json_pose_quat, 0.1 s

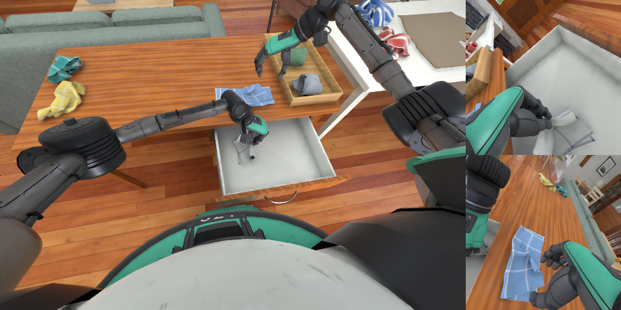R 586 -239 894, 1 -1 -100, 35 94 0, 56, tips 15 11 125, 21 82 125, 4 82 125, -12 83 122, -28 85 109. L 405 -155 739, -1 12 -99, 0 99 12, 0, tips 16 -41 126, 23 -54 127, 4 -51 126, -12 -45 120, -27 -49 109. Base. Head -10 58. Camera 119 -12 1273, 41 -9 -91, -17 -98 2
{"right": {"position": [0.586, -0.239, 0.894], "rotation": [0.005, 0.176, 0.984, -0.002], "gripper": 0.056, "thumb": [0.015, 0.011, 0.125], "index": [0.021, 0.082, 0.125], "middle": [0.004, 0.082, 0.125], "ring": [-0.012, 0.083, 0.122], "little": [-0.028, 0.085, 0.109]}, "left": {"position": [0.405, -0.155, 0.739], "rotation": [0.004, -0.001, -0.998, -0.058], "gripper": 0.000, "thumb": [0.016, -0.041, 0.126], "index": [0.023, -0.054, 0.127], "middle": [0.004, -0.051, 0.126], "ring": [-0.012, -0.045, 0.120], "little": [-0.027, -0.049, 0.109]}, "base": [0.000, 0.000, 0.000], "head": [-0.176, 1.013]}

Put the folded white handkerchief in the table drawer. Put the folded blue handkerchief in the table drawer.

{"right": {"thumb": [0.015, 0.012, 0.125], "middle": [0.004, 0.081, 0.125]}, "left": {"position": [0.407, -0.168, 0.728], "rotation": [0.002, -0.001, -0.998, -0.057], "thumb": [0.018, -0.066, 0.116], "index": [0.020, -0.039, 0.120], "middle": [0.004, -0.043, 0.122]}}
